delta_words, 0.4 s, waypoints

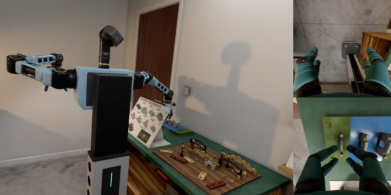R 226 487 1753, 2 100 -1, 55 -2 -83, 20, tips 18 -18 131, 19 18 131, -19 18 131, -19 -18 131. L -629 258 1421, 0 100 0, 86 0 51, 112, tips 19 66 131, 19 -66 131, -19 -66 131, -19 66 131. Base. Camera 567, 2 18 98, 100 -9 0

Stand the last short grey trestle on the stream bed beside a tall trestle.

R up 9 near 7 tipaway 0 open 8t500494500i500506500m500506500r500494500 L right 0 B500500500
